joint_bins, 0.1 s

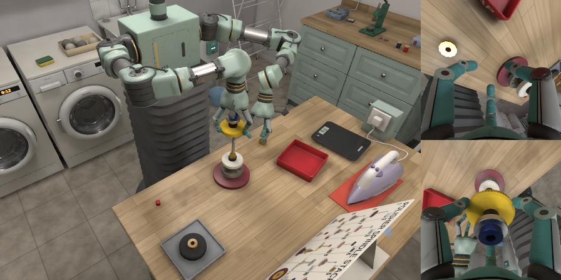R joints 100 13 -87 89 -120 117 24, 495 -6 274, 0 0 -100, -97 -24 0, 81, tips 0 -49 146, 42 24 147, -42 24 147. L joints 74 53 -89 121 -132 75 37, 461 175 101, 23 -30 -92, 94 -18 29, 56, tips 0 37 146, 31 -18 147, -31 -18 147. Torso joints 476. Base. Camera 1085 -547 941, -59 44 -68, 60 80 0

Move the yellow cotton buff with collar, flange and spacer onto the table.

125 139 126 135 128 123 115 120 128 128 128 128 128 128 128 128 128 129 128 129 124 144 113 101 101 128 128 128 128 128 128 128 128 128 128 128 128 128
